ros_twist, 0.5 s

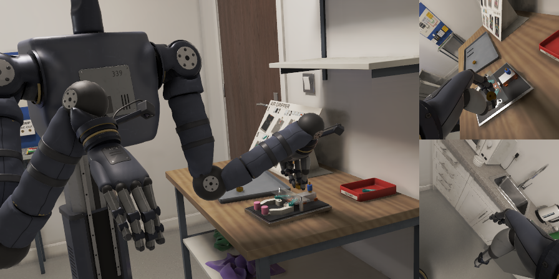R 470 -134 261, 0 0 -100, 100 0 0, 96, tips 15 -12 123, 21 106 124, 4 106 125, -13 107 122, -28 104 102. L 205 531 102, 1 0 -100, 95 -31 0, 16, tips 16 -30 124, 24 -60 126, 6 -62 125, -10 -43 56, -22 -42 51. Base. Camera 1059 -403 524, -79 57 -20, 60 80 -9

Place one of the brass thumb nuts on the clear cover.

right_twist: {linear: {x: 0.000, y: 0.000, z: 0.000}, angular: {x: 0.00, y: 0.00, z: 0.00}}
right_gripper: {position: 0.096}
right_thumb: {thumb_x: 0.000, thumb_y: 0.000, thumb_z: 0.000}
right_index: {index_x: 0.000, index_y: 0.000, index_z: 0.000}
right_middle: {middle_x: 0.000, middle_y: 0.000, middle_z: 0.000}
right_ring: {ring_x: 0.000, ring_y: 0.000, ring_z: 0.000}
right_little: {little_x: 0.000, little_y: 0.000, little_z: 0.000}
left_twist: {linear: {x: 0.004, y: -0.003, z: 0.000}, angular: {x: 0.00, y: 0.01, z: 0.01}}
left_gripper: {position: 0.002}
left_thumb: {thumb_x: 0.000, thumb_y: 0.000, thumb_z: 0.000}
left_index: {index_x: 0.000, index_y: 0.000, index_z: 0.000}
left_middle: {middle_x: 0.000, middle_y: 0.000, middle_z: 0.000}
left_ring: {ring_x: 0.000, ring_y: 0.000, ring_z: 0.000}
left_little: {little_x: 0.000, little_y: 0.000, little_z: 0.000}
cmd_vel: {linear: {x: 0.000, y: 0.000}, angular: {z: 0.000}}
